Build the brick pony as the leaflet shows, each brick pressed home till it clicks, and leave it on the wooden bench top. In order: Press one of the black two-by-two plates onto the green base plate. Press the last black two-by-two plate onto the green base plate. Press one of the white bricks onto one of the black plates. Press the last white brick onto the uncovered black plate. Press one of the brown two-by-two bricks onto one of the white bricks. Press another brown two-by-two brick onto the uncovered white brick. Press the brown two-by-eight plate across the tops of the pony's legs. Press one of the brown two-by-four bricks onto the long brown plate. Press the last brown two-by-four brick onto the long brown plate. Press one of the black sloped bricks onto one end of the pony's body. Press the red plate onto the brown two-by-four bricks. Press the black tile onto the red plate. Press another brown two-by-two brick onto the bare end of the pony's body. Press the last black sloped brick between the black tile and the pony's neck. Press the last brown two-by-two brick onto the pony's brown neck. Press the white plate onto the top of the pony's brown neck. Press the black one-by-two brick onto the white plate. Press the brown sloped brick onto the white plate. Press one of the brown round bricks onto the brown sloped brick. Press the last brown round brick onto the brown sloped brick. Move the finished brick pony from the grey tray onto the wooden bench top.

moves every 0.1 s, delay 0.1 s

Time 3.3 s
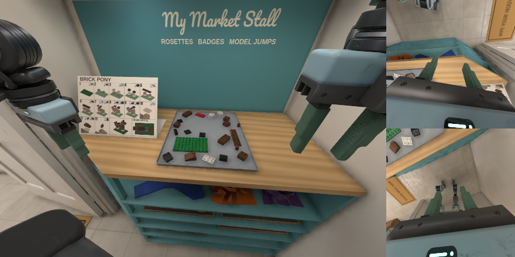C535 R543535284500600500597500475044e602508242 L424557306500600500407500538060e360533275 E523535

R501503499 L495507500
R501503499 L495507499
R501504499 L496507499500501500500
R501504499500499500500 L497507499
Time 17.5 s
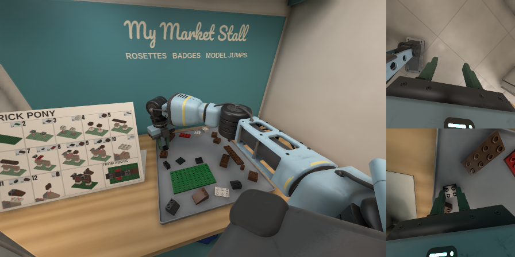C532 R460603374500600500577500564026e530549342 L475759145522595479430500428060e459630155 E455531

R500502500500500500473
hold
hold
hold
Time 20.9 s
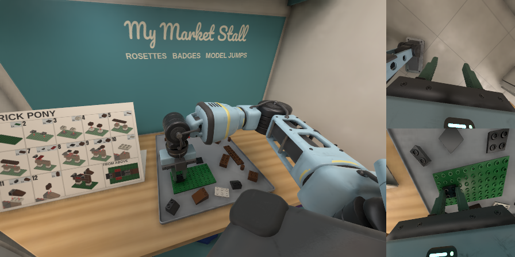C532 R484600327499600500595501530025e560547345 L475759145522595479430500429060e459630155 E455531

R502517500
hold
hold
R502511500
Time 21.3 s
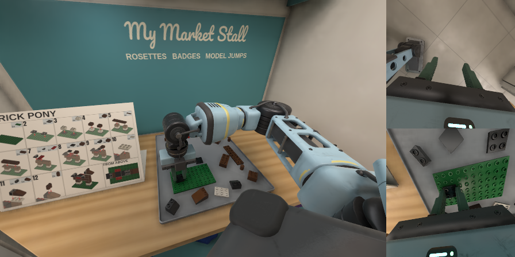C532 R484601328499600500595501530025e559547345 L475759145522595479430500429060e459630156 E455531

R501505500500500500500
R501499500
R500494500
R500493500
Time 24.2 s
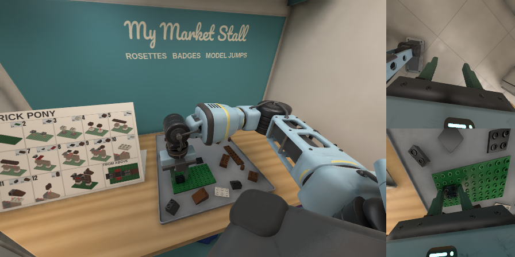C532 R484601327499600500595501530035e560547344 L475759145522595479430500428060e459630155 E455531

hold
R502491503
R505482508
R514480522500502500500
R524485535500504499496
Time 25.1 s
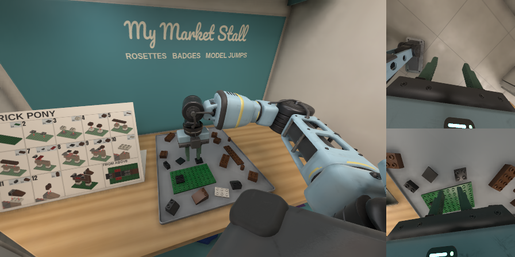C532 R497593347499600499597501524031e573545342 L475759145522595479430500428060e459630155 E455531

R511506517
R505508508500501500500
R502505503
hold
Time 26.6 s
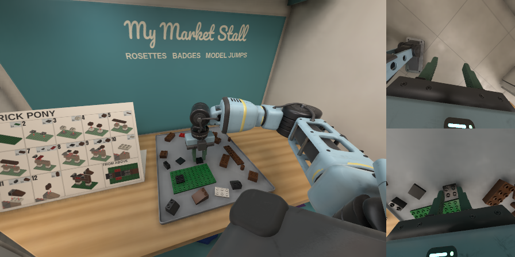C532 R502602353500600500597500523031e579547340 L475759145522595479430500429060e459630155 E455531

hold
R500500500500500500495
hold
hold
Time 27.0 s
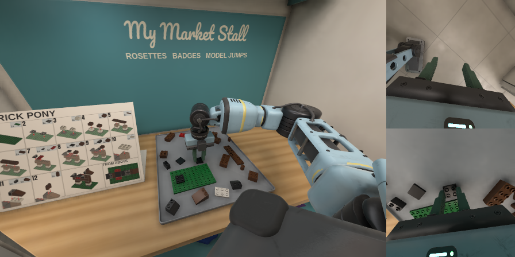C532 R502603353500600500597500523026e578548340 L475759145522595479430500429060e459630155 E455531

hold
hold
R500502500
R500504500
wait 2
R500503500500500500473
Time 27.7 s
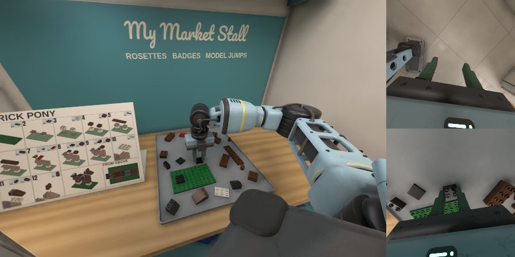C532 R502603353500600500597500523026e578548341 L475759145522595479430500429060e459630155 E455531

hold
hold
hold
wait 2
R501494497
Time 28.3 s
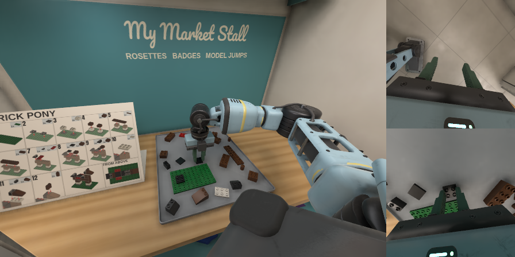C532 R502603353499600500597501523024e579548341 L475759145522595479430500428060e459630155 E455531

R501485491
R500482476500498500500
R500486462500496500500
R501494460500495501500
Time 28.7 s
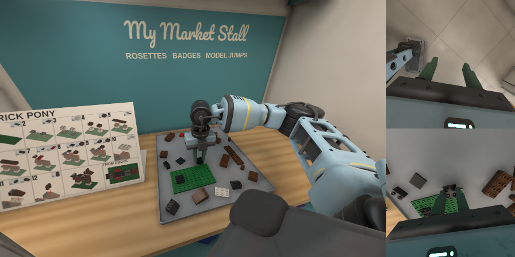C532 R503597346500600500597500525024e579547340 L475759145522595479430500428060e459630155 E455531

R501501467499496501500
R501507479
R500508490499499500500
R500505496
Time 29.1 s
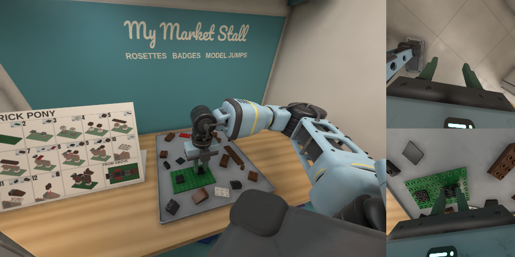C532 R503598334499600500595501530024e581547340 L475759145522595479430500428060e459630155 E455531

R500502499
hold
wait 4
R499501500
R499503501
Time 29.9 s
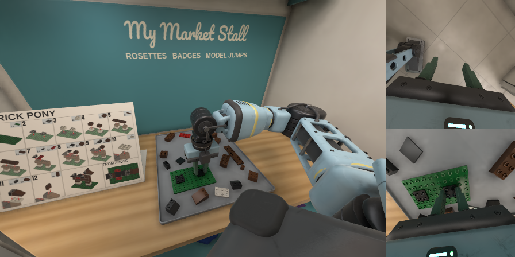C532 R503599333499600499595501530024e581547340 L475759145522595479430500428060e459630155 E455531

R500504500
R500505500
R500506500
R501508500
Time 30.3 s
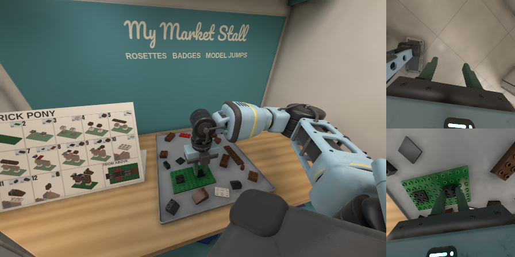C532 R503601333499600499595501530024e580548340 L475759145522595479430500429060e459630155 E455531

R501512500
R502513500499500499500
R502513500
hold
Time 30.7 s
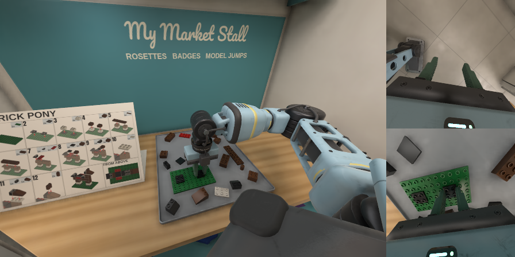C532 R503602334498600500595502530024e581548340 L475759145522595479430500429060e459630156 E455531

hold
R501507500e499498501
R500501500500500500511
R500500500
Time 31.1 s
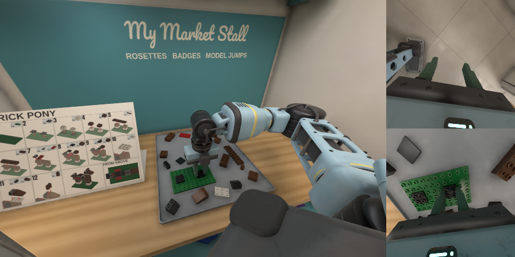C532 R503601333499600500595501530025e581547340 L475759145522595479430500428060e459630155 E455531

hold
hold
hold
hold
R500491507500501500500
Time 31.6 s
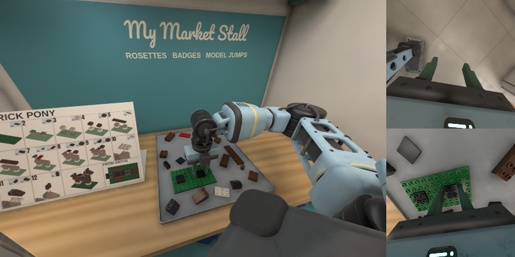C532 R503601333498600500595502530035e581547340 L475759145522595479430500429060e459630154 E455531

R499483517500504500500
R499485536500509499500
R499491553500513499505
R499495565500515499500
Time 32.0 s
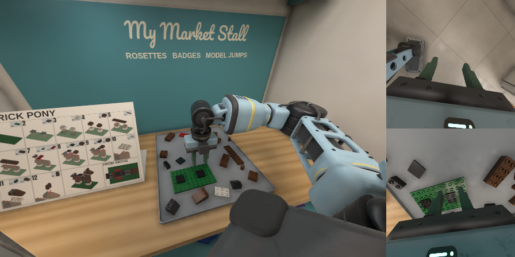C532 R503596344499600500598501521035e580546340 L475759145522595479430500428060e459630154 E455531

R499497569500516499500
R499497571501517500500e478496506
R499497570501517500500e473495507
R499496564501515500500e468496507
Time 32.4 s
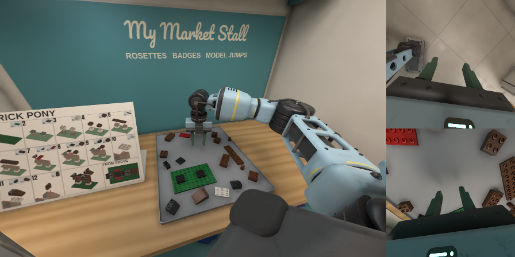C532 R502594374499600499600501497040e573545342 L475759145522595479430500428060e459630154 E455531

R499498558501514499500
R499499551501512499500
R499502544501510499500
R500505531501507500500
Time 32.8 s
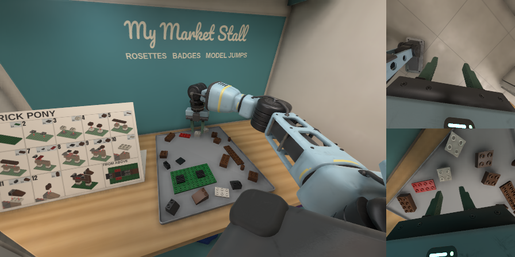C532 R501593398500600499598500478040e558544344 L475759145522595479430500429060e459630155 E455531

R500508517501504500500
R500506507
hold
hold
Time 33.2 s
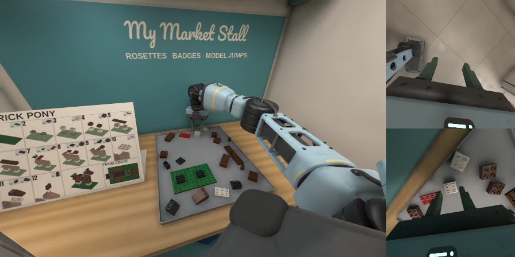C532 R501595404500600499596500473040e549545345 L475759145522595479430500429060e459630155 E455531

hold
hold
R500510501501500500504
R501519501
R501520501500499500500
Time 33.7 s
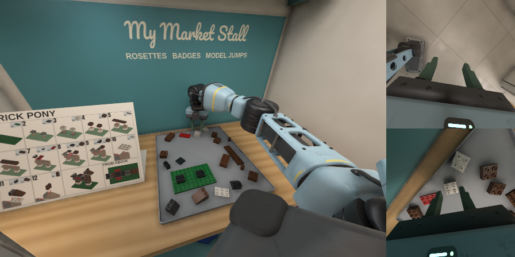C532 R501597404500600500596500473044e550546345 L475759145522595479430500429060e459630155 E455531

R501512501
R500506500
hold
hold
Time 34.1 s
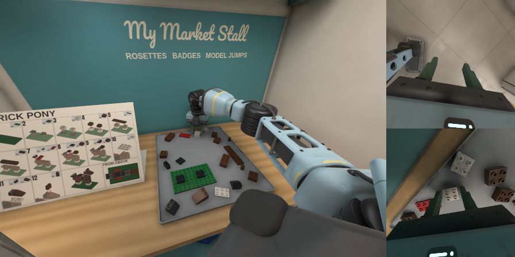C532 R501603405500600500596500473044e550548345 L475759145522595479430500429060e459630155 E455531

R500500500500500500460
R500500500500500500460
R500500500500500500464
hold
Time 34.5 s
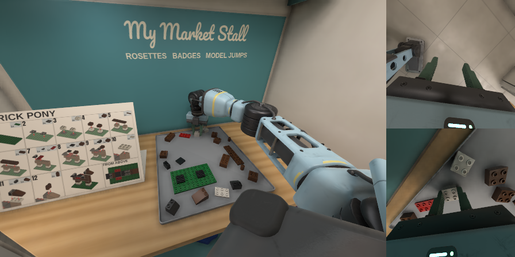C532 R501603405500600500596500473031e550548345 L475759145522595479430500428060e459630155 E455531

hold
hold
R497498490500498500500
R494497478500496500500
R492496464500492500500
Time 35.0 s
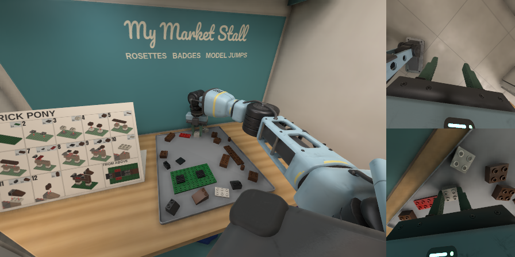C532 R500603402500600500597500475030e551548345 L475759145522595479430500429060e459630155 E455531

R489495452499489500500
R486493443499488500500
R485493439499487501500e519495498
R485493437499486501500
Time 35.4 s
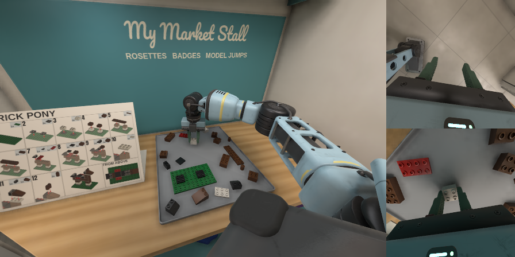C532 R496600380500600501600500491030e563548344 L475759145522595479430500428060e459630155 E455531

R485493437499487501500
R484493437499487500500
R484493437499486500500
R485494440499487500500e491495502
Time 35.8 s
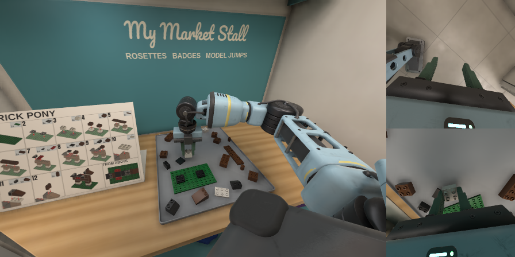C532 R490597353500600500599500511030e567546343 L475759145522595479430500428060e459630155 E455531

R486494446499488500500
R488497455499490501500
R491500465499493501500
R495505478499496500500
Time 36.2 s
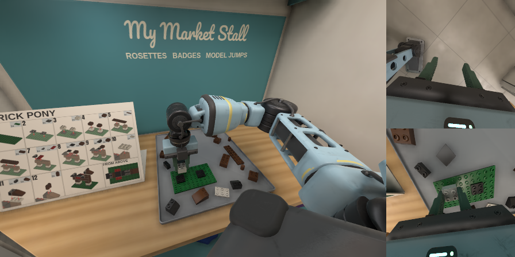C532 R485595332499600500596501527030e562545344 L475759145522595479430500429060e459630154 E455531

R497507489500497500500
hold
hold
R500500500
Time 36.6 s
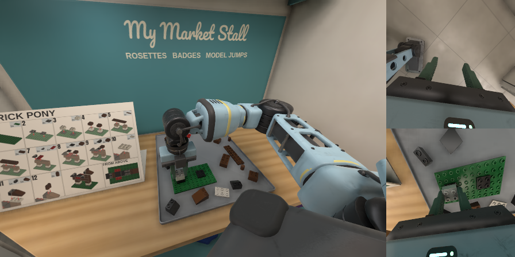C532 R484597327499600500595501531030e560546344 L475759145522595479430500428060e459630154 E455531

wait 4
R501501500
R502501500
R501502500
R500503500
R500504500
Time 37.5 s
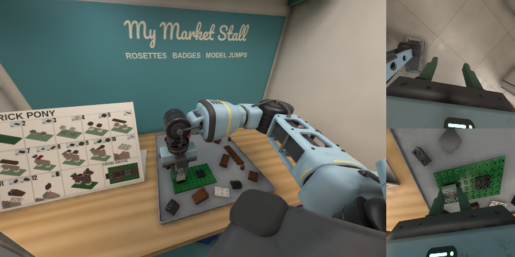C532 R484598327499600500595501531030e560546344 L475759145522595479430500428060e459630154 E455531

R500504500
R501506500
R501510500499500499500
R502514500
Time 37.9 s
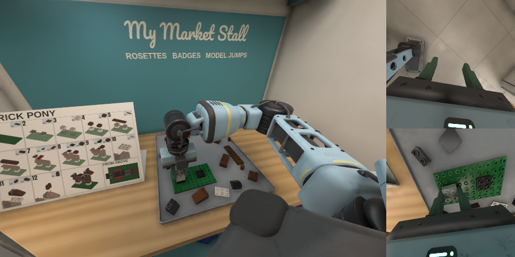C532 R484599328499600500595501531030e560546345 L475759145522595479430500428060e459630155 E455531

R502517500
R503517500
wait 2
R502512500
R501506500
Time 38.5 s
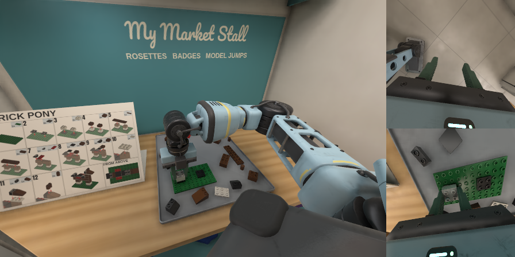C532 R484599328499600500595501531030e560547345 L475759145522595479430501428060e459630155 E455531

R501500500500500500500
R501495500
R500494500
hold
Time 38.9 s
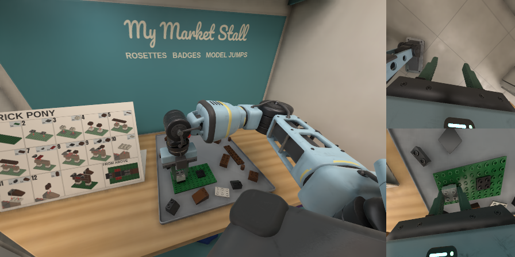C532 R485598327499600500595501531030e560546344 L475759145522595479430500429060e459630154 E455531

hold
hold
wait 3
R500502500
R500503500
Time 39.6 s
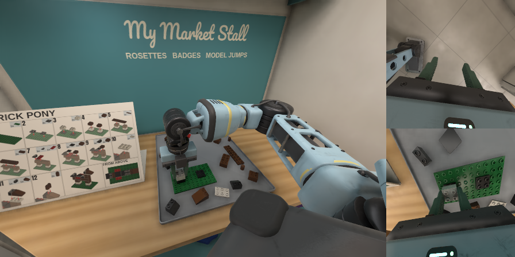C532 R484597327499600500595501531030e560546344 L475759145522595479430500428060e459630154 E455531

R500504500
R500505500
R501507500e501499500
R501509500499500499500
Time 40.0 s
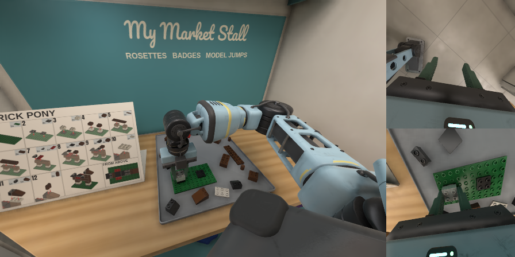C532 R484599327499600500595501531030e560547344 L475759145522595479430500428060e459630154 E455531

R502513500
R502514500
R502514500
hold
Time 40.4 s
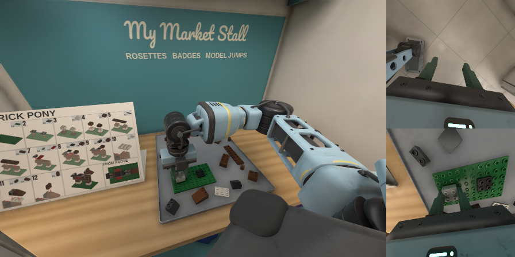C532 R484600328499600500595501531030e560546345 L475759145522595479430500429060e458630154 E455531

hold
R501507500
R500502500500500500512
R500500500
hold
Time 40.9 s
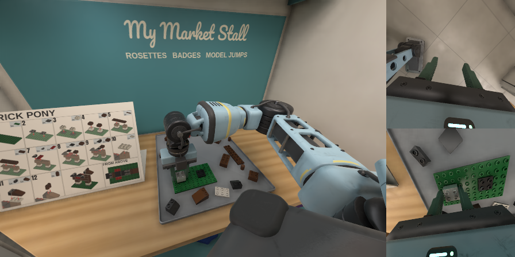C532 R484600327499600500595501531042e560546344 L475759145522595479430500428060e459630154 E455531

hold
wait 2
R501488501
R504477505
R514474519
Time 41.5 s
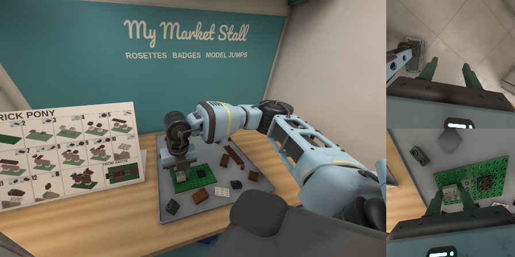C532 R485598327499600500595501531042e561546344 L475759145522595479430500428060e458630154 E455531

R526479535500501499503
R537488548e537497492
R541495553e539499490
R543499555e535502489
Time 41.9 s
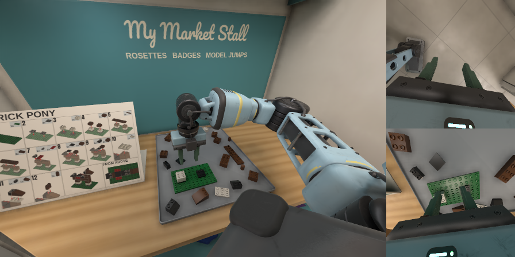C532 R494589341499600500595501530045e571543342 L475759145522595479430500429060e459630154 E455531

R543500556500499499500e528503490
R543500556e521502492
R543500555
R541499553
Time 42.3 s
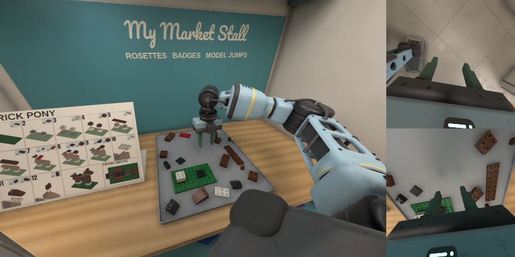C532 R512589365499600499595501531045e584544338 L475759145522595479430500428060e459630154 E455531

R538499550501500499500
R532501542
R524503532
R514506520
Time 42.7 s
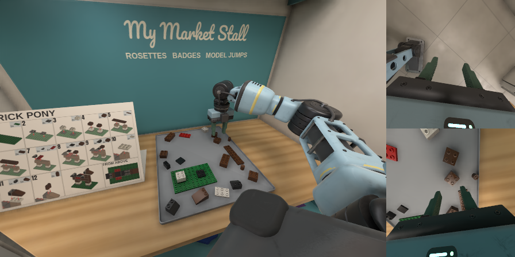C532 R529589386499600499595501531045e587545337 L475759145522595479430500428060e459630154 E455531

R505508509
R501506502
R500503500500500499500
hold
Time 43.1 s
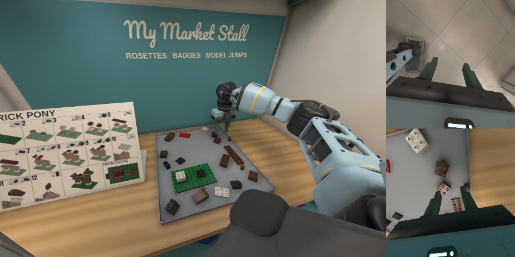C532 R532591392500600500595500531045e587546337 L475759145522595479430500428060e459630154 E455531

hold
hold
B499498502
B496493509
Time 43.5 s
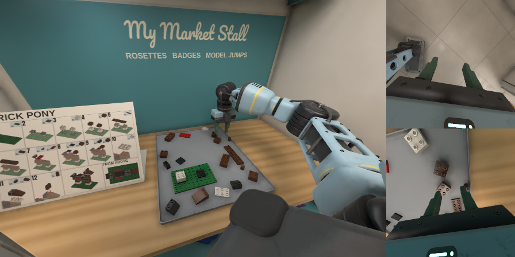C532 R532591392500600500595500531045e586546337 L475759145522595479430500428060e459630154 E455531

B492486520
B488479530
B485473538
B483469544
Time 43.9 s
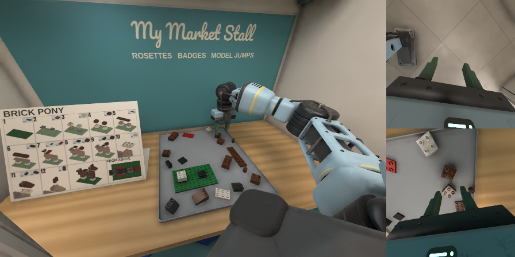C532 R532591392500600500595500531045e587546336 L475759145523595479430500428060e456630155 E455531

B482467548
B482466549
B482467547
B483469543
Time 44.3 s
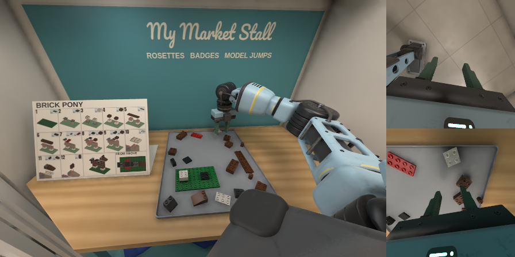C532 R532591392500600500595500531045e586546336 L475759145522595479430500428060e456630155 E455531

B486474537
B489480529
B493487520
B497494509
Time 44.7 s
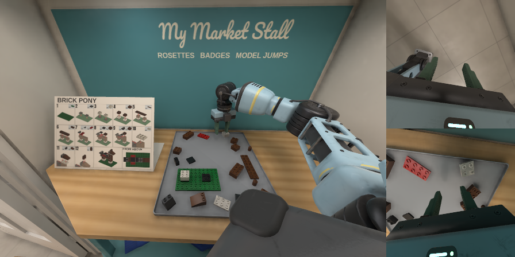C532 R532592392500600500595500531045e586546336 L475759145522595479430500429060e457630154 E455531

hold
hold
hold
hold
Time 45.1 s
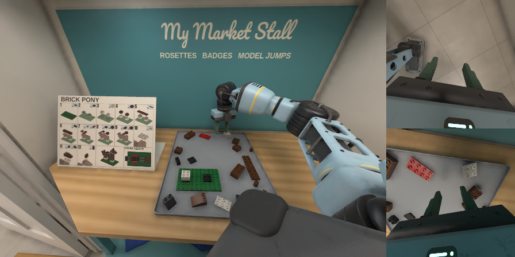C532 R532591392500600500595500531045e586546337 L475759145522595479430500429060e459630154 E455531

hold
hold
R508501508
R517502517
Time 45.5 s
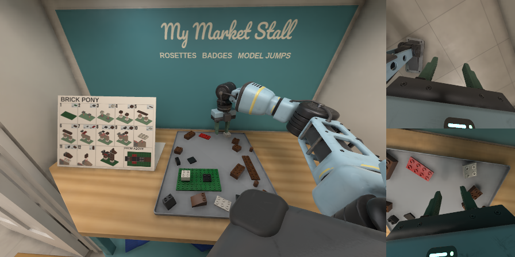C532 R533591392500600500595500531045e586546337 L475759145522595479430500428060e459630154 E455531

R524504522
R524506523
R517508517
R508508509
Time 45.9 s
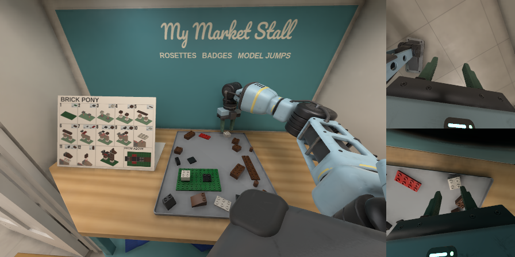C532 R542593401500600500595500531045e585546338 L475759145522595479430500428060e459630154 E455531

R503506503
hold
hold
hold
hold
